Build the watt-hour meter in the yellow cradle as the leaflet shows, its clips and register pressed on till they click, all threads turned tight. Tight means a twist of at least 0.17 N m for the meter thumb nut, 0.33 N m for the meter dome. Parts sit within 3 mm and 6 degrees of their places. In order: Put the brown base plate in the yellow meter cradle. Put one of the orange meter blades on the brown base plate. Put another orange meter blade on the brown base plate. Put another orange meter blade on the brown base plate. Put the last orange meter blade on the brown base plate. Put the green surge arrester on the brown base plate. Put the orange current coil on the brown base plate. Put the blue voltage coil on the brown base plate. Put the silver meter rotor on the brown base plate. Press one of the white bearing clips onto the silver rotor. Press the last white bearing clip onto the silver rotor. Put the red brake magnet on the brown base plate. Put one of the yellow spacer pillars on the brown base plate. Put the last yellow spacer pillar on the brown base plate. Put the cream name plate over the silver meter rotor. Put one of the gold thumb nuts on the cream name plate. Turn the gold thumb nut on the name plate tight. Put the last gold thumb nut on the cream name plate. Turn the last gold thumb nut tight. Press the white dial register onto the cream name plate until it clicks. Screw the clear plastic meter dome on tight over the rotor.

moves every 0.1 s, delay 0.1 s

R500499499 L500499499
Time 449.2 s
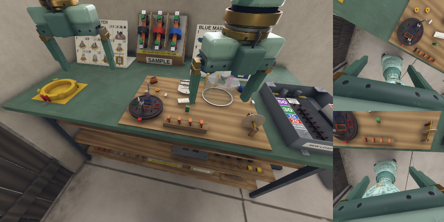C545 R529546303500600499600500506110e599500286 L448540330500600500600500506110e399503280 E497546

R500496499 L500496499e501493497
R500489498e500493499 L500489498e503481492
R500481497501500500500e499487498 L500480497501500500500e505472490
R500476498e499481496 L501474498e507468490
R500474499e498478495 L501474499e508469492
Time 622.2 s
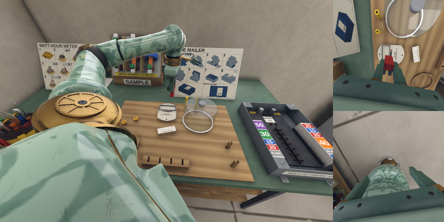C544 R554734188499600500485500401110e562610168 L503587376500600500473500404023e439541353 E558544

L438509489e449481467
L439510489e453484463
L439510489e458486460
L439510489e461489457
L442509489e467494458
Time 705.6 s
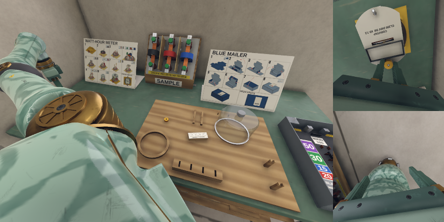C544 R554734188499600500485500401110e562610168 L364594385500600499425500567023e403543324 E558544

L500499499500533500500
L500499499500545500500
L500499499500554500500
L500499499501558500500
L500499499501559500500
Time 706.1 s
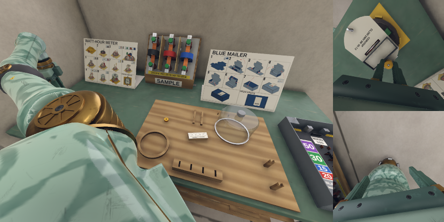C544 R554734188499600500485500401110e562610168 L364594385500600499481501598023e403544324 E558544

L500499499500558500500
L500499499500558500500
L500499500500559500500
L500499499500558500500
L500499499501558500500
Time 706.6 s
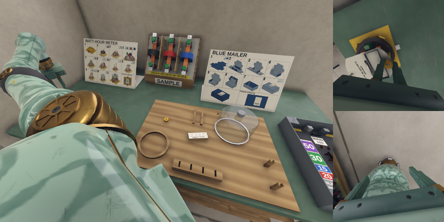C544 R554734188499600500485500401110e562610168 L364594385500600499581501559023e403546325 E558544

L500499499501559500500
L500499499500558500500
L500499499500558500500
L500499499500559500500
L500499499500558501500
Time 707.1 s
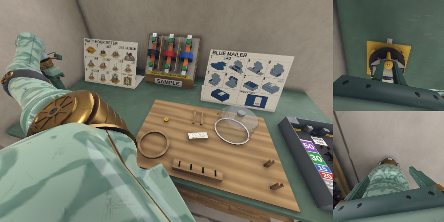C544 R554734188499600500485500401110e562610168 L364594385500600500588500453023e403548325 E558544

L500499499500558501500
L499499499500559500500
L499499500500559500500
L500499500500558500500
L500499500500558500500
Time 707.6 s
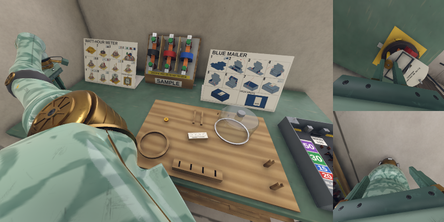C544 R554734188499600500485500401110e562610168 L364594385500600499496499400023e404548326 E558544

L500499499500559500500
L500499499501558500500
L500499499501557500500
L500499499500550500500
L500499499500538500500
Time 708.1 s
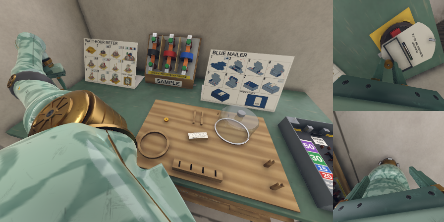C544 R554734188499600500485500401110e562610168 L364594385500600500409499460023e405549326 E558544

L500499499500521500500
L500499499500507500500
hold
hold
L500499499500499500510
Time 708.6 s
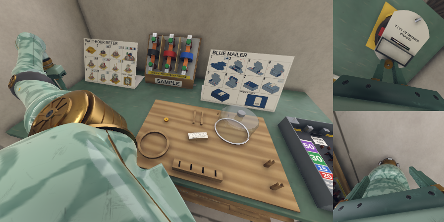C544 R554734188499600500485500401110e562610168 L364594385500600500400500495023e405550326 E558544

L500499499500499500507
hold
hold
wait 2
L500500501500498500500
L500499500500485500500
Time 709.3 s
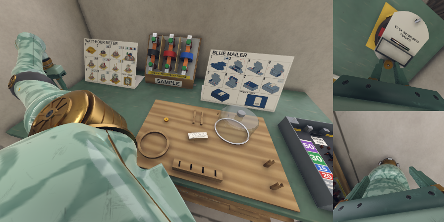C544 R554734188499600500485500401110e562610168 L364594385500600499400500494030e405550326 E558544

L500499500500469500500
L500499500500455500500
L500499500500446500500
L500500499500442500500
L500500499500442500500
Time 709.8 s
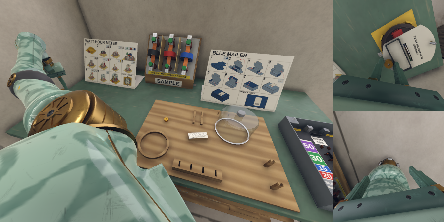C544 R554734188499600500485500401110e562610168 L364594385500600500424499435030e405549326 E558544

L500499500500442500500
L500499500500441500500
L500500500500442500500
L500500500500442500500
L500500500500441500500
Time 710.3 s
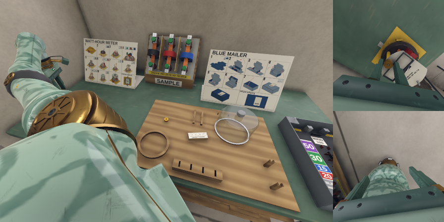C544 R554734188499600500485500401110e562610168 L364594385499600500525500403030e404548326 E558544

L500499499500442500500
L500499499500442500500
L500500500500442500500
L500500500500442499500
L500499500500442499500
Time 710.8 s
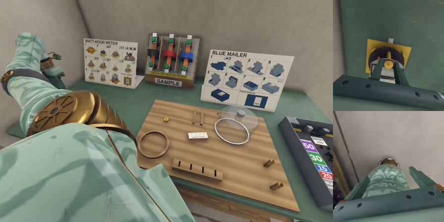C544 R554734188499600500485500401110e562610168 L364594385499600499598501481030e403547325 E558544

L500499500500442500500
L501500500500442500500e500503498
L501500499500441500500
L500500499500442500500
L499499500500442500500
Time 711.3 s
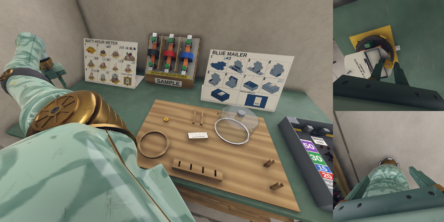C544 R554734188499600500485500401110e562610168 L364594385500600499559501580030e403546325 E558544

L500499500500441500500
L500500500500442500500
L500500499501444500500
L500499499500451500500
L500499499500462500470
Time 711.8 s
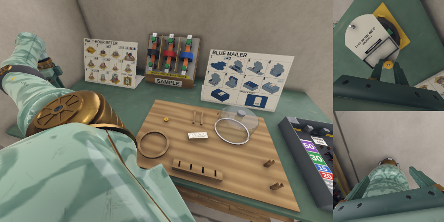C544 R554734188499600500485500401110e562610168 L364594385499600500454500589030e402544324 E558544

L500500501500478500500
hold
hold
hold
hold
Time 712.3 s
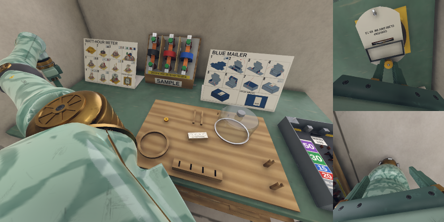C544 R554734188499600500485500401110e562610168 L364593385499600499426500567022e402543324 E558544

L500500500500514500500
L500500500500529500500
L500500500500541500500
L500500500500549500500
L500500500500551500500
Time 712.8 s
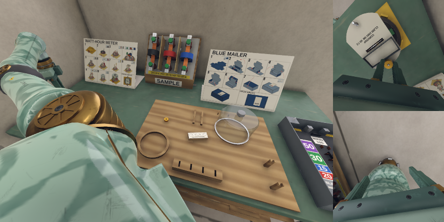C544 R554734188499600500485500401110e562610168 L364593385499600499466500594022e402544324 E558544

L500500500500552500500
L500500500500552500500
L500500500500552500500
L499500500500551500500
L499500500500552500500
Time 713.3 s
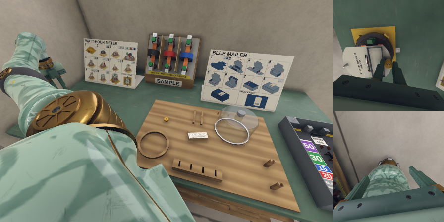C544 R554734188499600500485500401110e562610168 L364594385499600500560501580022e403546325 E558544

L500500500500553500500
L500500500500551500500
L500500500500551500500
L500500500500552500500
L500500500500552500500
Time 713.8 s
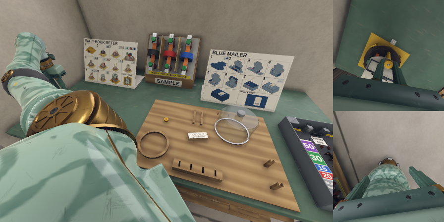C544 R554734188499600500485500401110e562610168 L364594385500600500600500492022e403547325 E558544

L500500500500552500500
L500500500500553500500
L500500500500551500500
L500500499500544500500
L500500499500534500500
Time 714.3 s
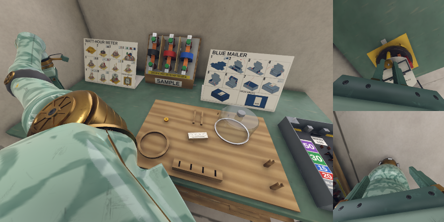C544 R554734188499600500485500401110e563610168 L364594385500600499549500413022e404548326 E558544

L500500499500519500500
L500500500500507500500
hold
hold
L500500500500519500500
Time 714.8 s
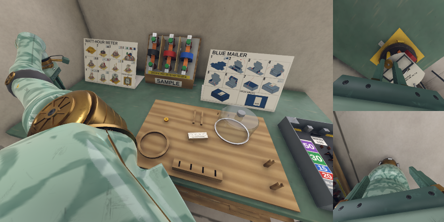C544 R554734188499600500485500401110e562610168 L364594385500600499527500404022e404548326 E558544

L500500499500535500500
L500500499500525500500
hold
hold
hold
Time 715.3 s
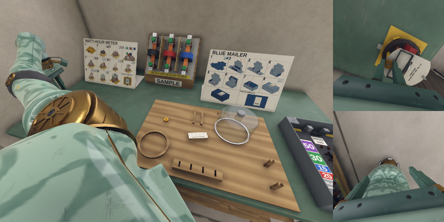C544 R554734188499600500485500401110e562610168 L364594385500600499493499400021e404549326 E558544

L500500500500523500500
L500500500500542500500
L500500500500530500500
L500500500500512500500
hold
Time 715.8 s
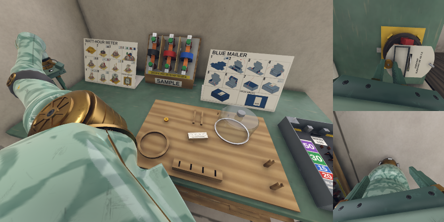C544 R554734188499600500485500401110e562610168 L364594385500600499455499411021e404549326 E558544

hold
L499500499500508500500
L499500499500514500500
L500500499500510500500
hold
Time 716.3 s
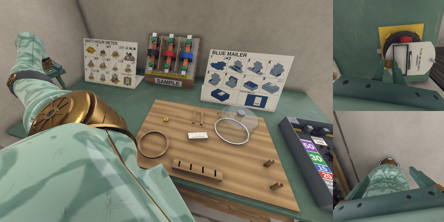C544 R554734188499600500485500401110e562610168 L364594385500600499445499416021e404549326 E558544

hold
L499500500500502500510
L499500500500502500509
hold
hold
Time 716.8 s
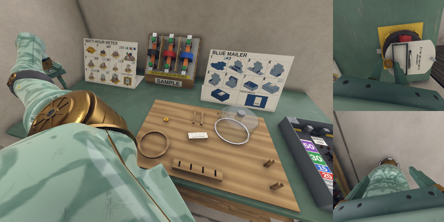C544 R554734188499600500485500401110e563610168 L364594385500600499444499417030e405549327 E558544

hold
hold
L500495499
L502490499
L510487498
L520487497500499500500
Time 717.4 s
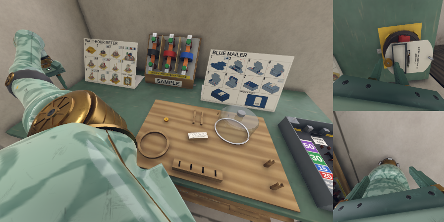C544 R554734188499600500485500401110e563610168 L365591385500600499443499418030e404548326 E558544

L535494494501497500500
L549502491500496500500
L559507489500496499500
L562510488499496498503
L562511488499495498500e494503484
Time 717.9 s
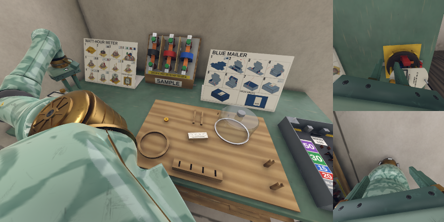C544 R554734188499600500485500401110e563610168 L385590382498600501447500415030e398556313 E558544

L562510488500495498500e496501490
L563510489500495498500e498498496
L563510488499495499500e500496502
L562510489499496499500e502495508
L562511489499496498504e505495514
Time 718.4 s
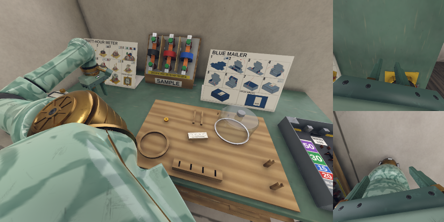C544 R554734188499600500485500401110e563610168 L423597374498600501456500410033e396556308 E558544

L562510489500495498500e507496518
L562509489500495499500e510493524
L563510488500496499500e515494529
L563510489500496499500e519492534
L562510489500495499500e524490537
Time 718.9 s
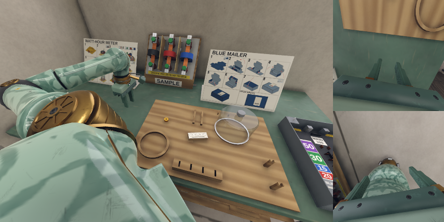C544 R554734189499600500485500401110e562610168 L457603368499600501464500407037e401553320 E558544

L562510489499495499503e530490540
L562511489500496499500e535488540
L560515489500496499500
L552518490500496499500
L542520492500497499500
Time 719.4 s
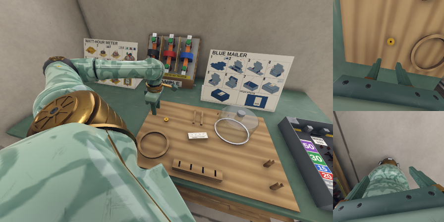C544 R554734188499600500485500401110e562610168 L489610362499600500472500404040e418546341 E558544

L527516495
L513511498500499498500
L505506500
hold
L500500500500500500500
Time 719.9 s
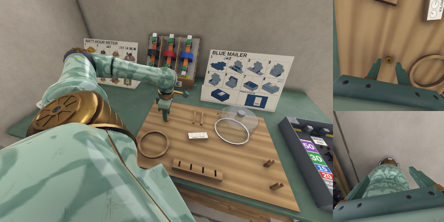C544 R554734188499600500485500401110e562610168 L500617360500600500474500403040e431542350 E558544

hold
hold
L500503499
L500507499
L500512500
L500516500
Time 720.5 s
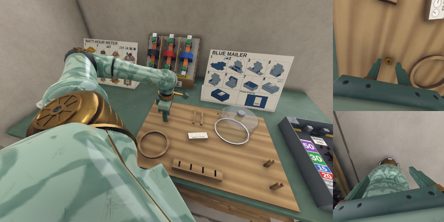C544 R554734188499600500485500401110e562610168 L499619360500600500474500403040e431542350 E558544

L500514500
L500509499
L500504499
hold
L499500500
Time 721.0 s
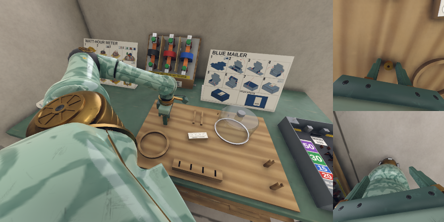C544 R554734188499600500485500401110e562610168 L500625360500600500474500403040e433542351 E558544

L499500500500500500460
hold
hold
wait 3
L500494500
L499488500500499500500
